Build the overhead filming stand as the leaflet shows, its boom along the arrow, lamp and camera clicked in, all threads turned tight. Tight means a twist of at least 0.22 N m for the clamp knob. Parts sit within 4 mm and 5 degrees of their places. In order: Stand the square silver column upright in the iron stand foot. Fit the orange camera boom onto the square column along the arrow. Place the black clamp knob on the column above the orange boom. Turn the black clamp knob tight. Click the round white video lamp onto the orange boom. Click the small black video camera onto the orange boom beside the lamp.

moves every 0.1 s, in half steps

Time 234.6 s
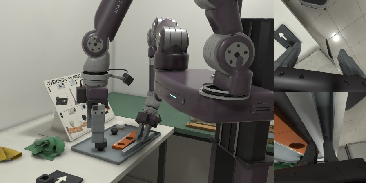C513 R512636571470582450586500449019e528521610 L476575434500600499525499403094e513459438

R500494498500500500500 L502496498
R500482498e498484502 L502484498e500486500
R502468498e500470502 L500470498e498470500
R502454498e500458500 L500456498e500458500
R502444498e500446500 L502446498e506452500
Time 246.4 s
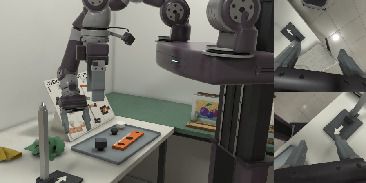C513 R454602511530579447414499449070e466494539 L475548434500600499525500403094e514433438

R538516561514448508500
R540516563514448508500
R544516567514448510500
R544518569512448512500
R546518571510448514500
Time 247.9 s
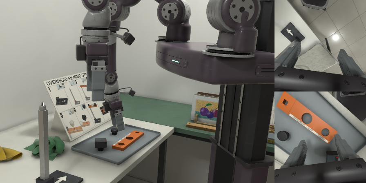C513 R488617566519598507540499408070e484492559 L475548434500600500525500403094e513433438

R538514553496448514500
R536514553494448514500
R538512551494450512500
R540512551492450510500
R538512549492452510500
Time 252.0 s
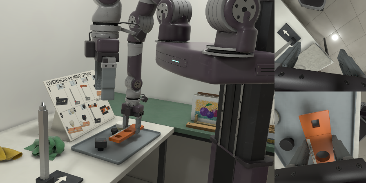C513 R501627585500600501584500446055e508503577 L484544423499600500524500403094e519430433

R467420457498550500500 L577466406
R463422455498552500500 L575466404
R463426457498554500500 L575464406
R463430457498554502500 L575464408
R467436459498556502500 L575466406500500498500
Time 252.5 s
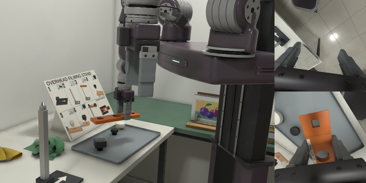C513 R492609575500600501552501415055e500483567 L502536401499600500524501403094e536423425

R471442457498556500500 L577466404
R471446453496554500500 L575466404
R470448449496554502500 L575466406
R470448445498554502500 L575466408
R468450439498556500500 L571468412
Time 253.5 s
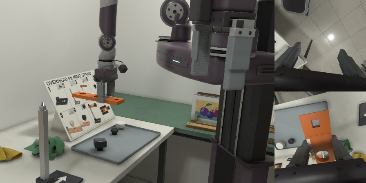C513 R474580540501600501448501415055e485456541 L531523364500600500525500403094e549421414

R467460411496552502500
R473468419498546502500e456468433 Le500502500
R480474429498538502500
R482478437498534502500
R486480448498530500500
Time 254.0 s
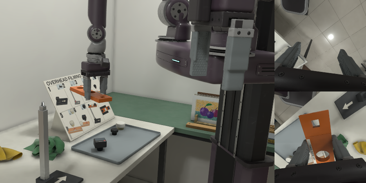C513 R466572520500600500419500441055e478447524 L531523364500600500525500403094e549421414

R489484460500524500500 L504498502
R489486466500520502500
R489486468498520502500
R489484468498520500500
R485480456500528500500
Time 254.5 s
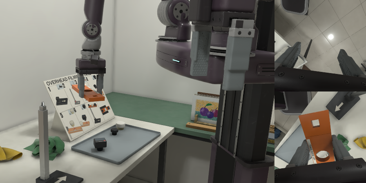C513 R463569510501600500409500459055e480445517 L531523364500600500525500403094e549422414

R478474433500542500500
R475470419500550500500
R473468415498554502500
R473468415498554502500
R473466415498554500500
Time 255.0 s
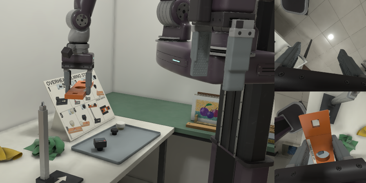C513 R456561488500600500400500507055e484443505 L531523364500600500525500403094e549422414

R473470415498552500500
R471474415498552502500
R476488431498544502500
R485506458498530500500
R493512482500516500500
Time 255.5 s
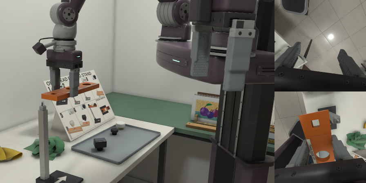C513 R449559470500600500410500544055e485447496 L531523364500600500525500403094e549421414

R498504496
hold
hold
R502498502
hold
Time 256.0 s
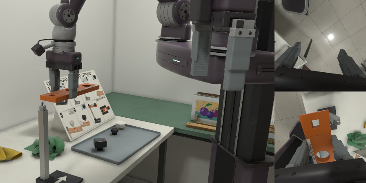C513 R449559470500600500411500545055e484448496 L531523364500600500525500403094e549421414

hold
R500498504 L502496504
hold
hold
hold
hold
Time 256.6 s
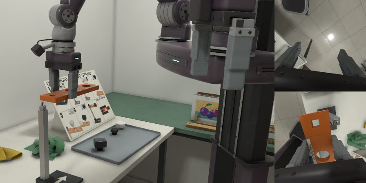C513 R449559470500600500411500545055e484448496 L531523364500600500525500403094e549421415

R483498521
R465500539
R461502543500502500500
R467504539
R479504527
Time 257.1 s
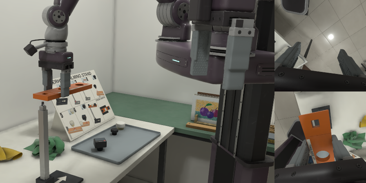C513 R441560478500600499411500546055e479450500 L531523364500600500525500403094e549421415

R488506516
R496512508
R502518504
R502520504
R500516504
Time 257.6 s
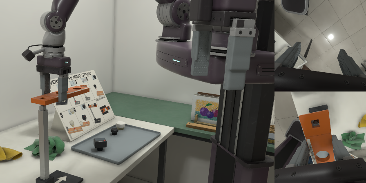C513 R440565479500600500411500546055e477453501 L531523364500600500525500403094e549421414

R502514502
R504514502
R502512502
R502510502
R502506504
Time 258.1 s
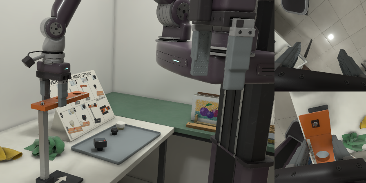C513 R439569479500600500411500546055e476456500 L531523364500600500525500403094e549421415

R502504504
hold
R502498502
hold
hold
R502498502500500498515
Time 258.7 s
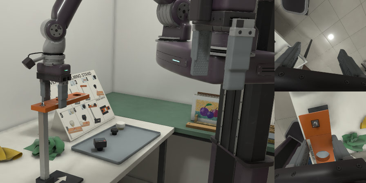C513 R439570479500600500411500546055e475457500 L531523364500600500525500403094e549421414

hold
R502498504500500500500
hold
hold
hold
hold
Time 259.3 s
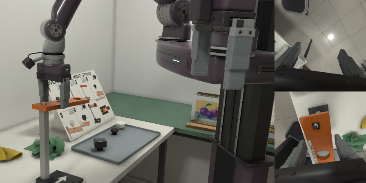C513 R440570480500600500411500546070e475457500 L531523364500600500525500403094e549421414

R502476502
R502454508500498500500
R507452532500486500500
R514466564500472500500
R517486593500460500500
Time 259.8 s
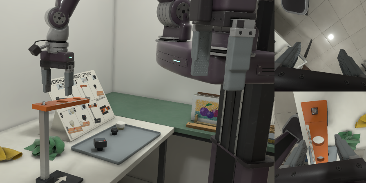C513 R441561488500600499405500532070e478448505 L531523364500600500525500403094e549421414

R521502611500452500482
R520510615502448500500
R520510613502448500500
R523512605502448498500
R523516597502448500500
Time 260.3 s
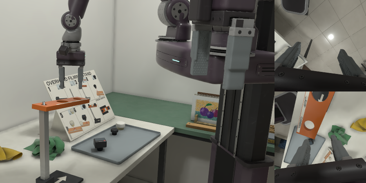C513 R446563515500600499401500489052e477444522 L531523364500600500525500403094e549421414

R523522593502448500500
R525528593502448500500
R529534593502450500500
R533540593502450500500
R535548593502448500500
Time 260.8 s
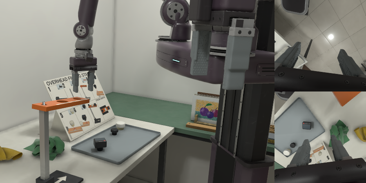C513 R454573542500600499420500440052e474448538 L531523364500600500525500403094e549421414

R537554595502448500500
R539560593502450500500
R541564591502450500500
R543568589502452502500
R543570585500452502500e522568579 Le500498500
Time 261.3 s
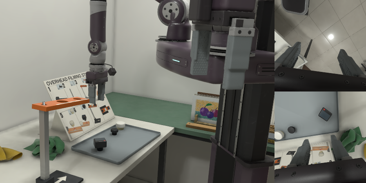C513 R465590565500600500455500411052e472462560 L531523365500600500525500403094e549421414

R539570583500452500500e540574569 Le500496500
R537570583500454500500e550576562 Le500496500
R539572581500452500500e554578558 Le500496500
R540574579500450500500e556580554 Le500496498
R538572577500450502500
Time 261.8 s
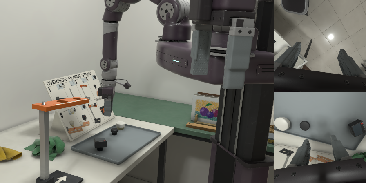C513 R476611586501600500500500400052e482483578 L531523365500600500525500403094e549421414

R536568573500452502500
R530554559500462502500
R521538543500474502500
R507520524
R500506510500496500500e537518465
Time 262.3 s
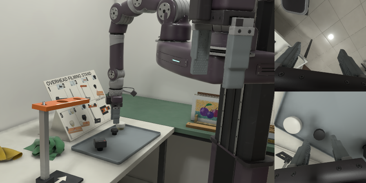C513 R482622598500600499525499403052e486495592 L531523365500600500525500403094e549421414

R498498504
R500494496500500502500
hold
hold
hold
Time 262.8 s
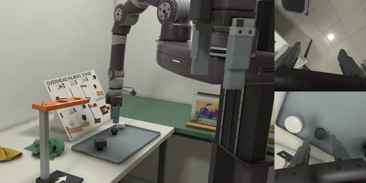C513 R481621598500600500525500403052e491496587 L531523365500600500525500403094e549421414

hold
R502500496
hold
hold
hold
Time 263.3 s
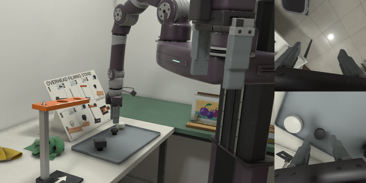C513 R481622598500600500525500403052e491497587 L531523365500600500525500403094e549421414

R502508500
R502520500
R502530500500502500500
R502538500
R500544500
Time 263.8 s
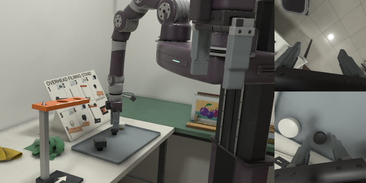C513 R481629598500600499524499403052e491503587 L531523365500600500525500403094e549421414

R500546500
R500534500
R502520498
R502508500
hold
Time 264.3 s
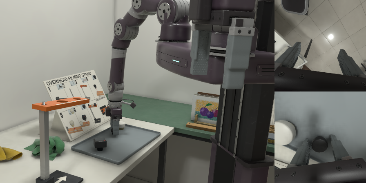C513 R481636598500600499524499403052e492512586 L531523365500600500525500403094e549421414

R500498500
R500498500502500500460
R500498500502500500460
R500498500500500500460
R502500498500500500490
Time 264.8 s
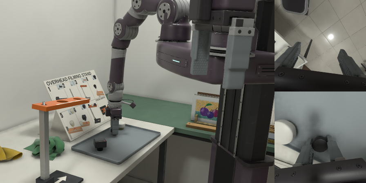C513 R481636598500600500524500403036e491511586 L531523365500600500525500403094e549421414

R502498498500500500490
R502498498500500500490
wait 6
R500498500
hold
hold
hold
R500472500
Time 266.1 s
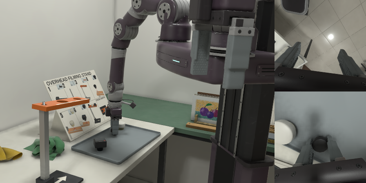C513 R481636598500600500524500403036e491511586 L531523365500600500525500403094e549421414

R500446494500496500500
R493428472498482500500
R486420448498466500500
R480414429500454500500e484416441 Le500498500
R476412421500450500500
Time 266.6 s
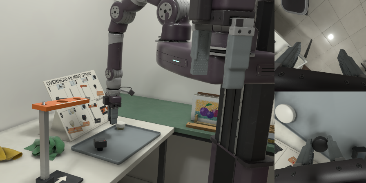C513 R478618588499600501545501411036e487492579 L531523365500600500525500403094e549421414

R477412419498448498500 Le502506504
R479412419498446498500e494418424
R479412419498446498500
R477412419498448500500
R477414417498452500500
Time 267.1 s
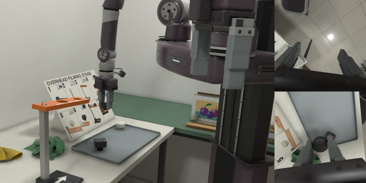C513 R472594567499600501581501442036e486469560 L531523365500600500525500403094e549421414

R477416417498454498500
R477418415498452498500
R475420411498450500500
R473426407498450500500
R473430405498448500500
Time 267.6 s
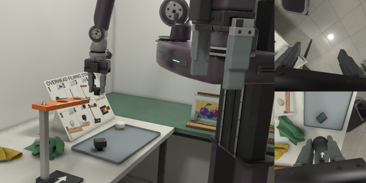C513 R464572544499600501599502483036e490450540 L531523364500600500525500403094e549421414

R473436403498446498500
R473444403498446498500
R471452403496446500500
R471460403496446500500
R471468401498446500500
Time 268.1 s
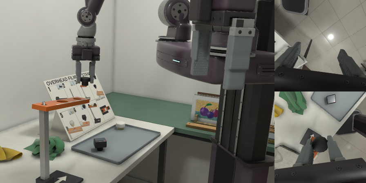C513 R457558518499600501595501532036e493442525 L531523364500600500525500403094e549421414

R471476401498446500500
R471484399498446500500
R469490395498446500500
R469494391496448500500
R467494389496448500500
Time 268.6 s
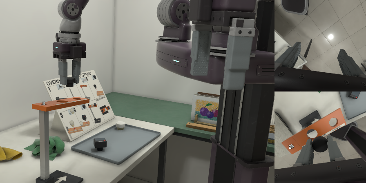C513 R448554490499600500568500573036e490446511 L531523364500600500525500403094e549421414

R467498389498450502500
R471504395498456502500
R480516427496468500500
R491522462496480500500
R498516486498490502500
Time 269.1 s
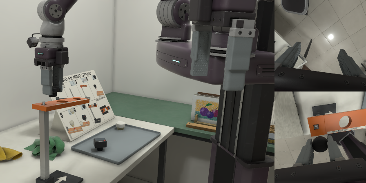C513 R441557467500600499539501592036e485455499 L531523364500600500525500403094e549421414

R500504498
hold
hold
hold
hold
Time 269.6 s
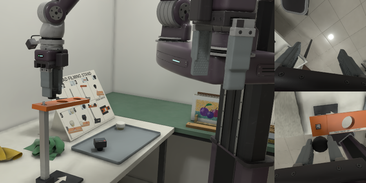C513 R441558467499600499538501593036e485456498 L531523364500600500525500403094e549421414

R502498504
R502498506
hold
hold
hold
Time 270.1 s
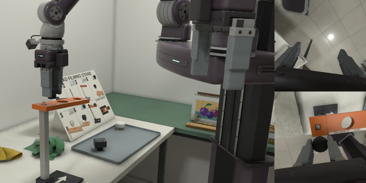C513 R441558467499600499538502593036e485456498 L531523364500600500525500403094e549421414

R488500506
R476502511
R474502513
R478504511
R484504509
